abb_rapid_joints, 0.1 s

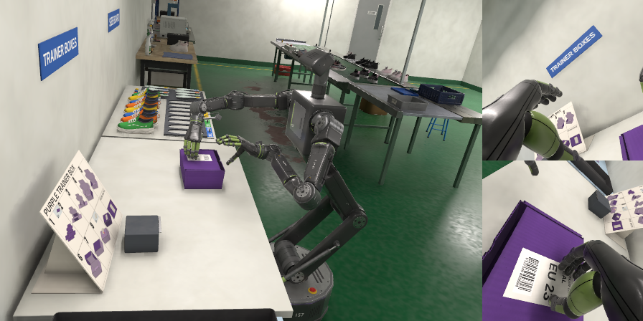R joints 79 26 -80 72 100 -61 -39, 562 -39 109, 2 0 -100, 20 98 0, 41, tips 14 19 124, 20 77 126, 4 74 125, -12 75 121, -28 78 109. L joints 28 41 -64 136 -52 -81 77, 465 142 200, 88 7 -47, -47 -6 -88, 96, tips 15 12 123, 21 -106 124, 4 -106 125, -13 -107 122, -27 -101 104. Torso joints 395. Base. Camera 782 1703 839, -23 -89 -39, -97 20 12
T_ROB_R: MoveAbsJ [78.9,25.8,-79.9,72.1,100.2,-60.7,-38.8], vmax, fine, tool0;
T_ROB_R: g_MoveTo 41.3;
T_ROB_R: Set_thumb [14.4,19.2,124.4];
T_ROB_R: Set_index [20.2,76.5,125.8];
T_ROB_R: Set_middle [4.3,74.4,125.0];
T_ROB_R: Set_ring [-12.4,75.1,121.3];
T_ROB_R: Set_little [-27.7,77.6,109.0];
T_ROB_L: MoveAbsJ [28.5,40.8,-64.0,136.3,-52.0,-81.3,76.8], vmax, fine, tool0;
T_ROB_L: g_MoveTo 96.0;
T_ROB_L: Set_thumb [14.6,11.8,123.0];
T_ROB_L: Set_index [21.4,-105.9,123.9];
T_ROB_L: Set_middle [4.1,-106.2,125.1];
T_ROB_L: Set_ring [-12.6,-107.1,121.9];
T_ROB_L: Set_little [-27.5,-101.4,103.8];
Set_torso [395.4];
Set_base [0.0,0.0,0.0];

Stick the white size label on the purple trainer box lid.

T_ROB_R: MoveAbsJ [77.6,27.7,-79.6,75.9,100.3,-60.7,-39.7], vmax, fine, tool0;
T_ROB_R: Set_thumb [14.6,19.1,124.5];
T_ROB_R: Set_index [20.5,76.6,125.7];
T_ROB_R: Set_middle [4.3,74.3,125.2];
T_ROB_R: Set_ring [-12.4,75.0,121.3];
T_ROB_R: Set_little [-27.7,76.9,109.0];
T_ROB_L: MoveAbsJ [28.5,40.8,-64.0,136.3,-51.9,-81.3,76.7], vmax, fine, tool0;
T_ROB_L: Set_thumb [14.6,11.9,122.9];
T_ROB_L: Set_index [21.3,-106.2,123.6];
T_ROB_L: Set_middle [4.2,-106.0,124.8];
T_ROB_L: Set_ring [-12.7,-107.1,122.0];
T_ROB_L: Set_little [-27.9,-105.0,101.7];
Set_base [0.0,-0.2,0.0];
